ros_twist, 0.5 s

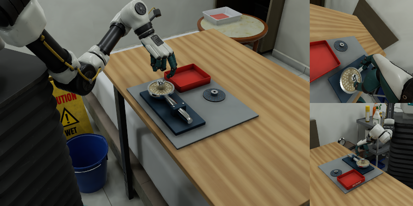R 462 -322 133, 0 1 -100, -19 -98 -1, 50, tips 15 15 124, 24 79 126, 6 79 125, -10 40 66, -21 39 60. Base. Camera -399 -722 696, 72 36 -60, 44 -90 -2

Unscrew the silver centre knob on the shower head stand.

twist: {linear: {x: -0.006, y: 0.013, z: -0.074}, angular: {x: -0.01, y: 0.00, z: -0.19}}
gripper: {position: 0.038}
thumb: {thumb_x: 0.000, thumb_y: 0.012, thumb_z: 0.000}
index: {index_x: 0.000, index_y: -0.013, index_z: 0.000}
middle: {middle_x: 0.000, middle_y: -0.008, middle_z: 0.000}
ring: {ring_x: 0.000, ring_y: 0.000, ring_z: 0.000}
little: {little_x: 0.000, little_y: 0.000, little_z: 0.000}
cmd_vel: {linear: {x: 0.000, y: 0.000}, angular: {z: 0.000}}
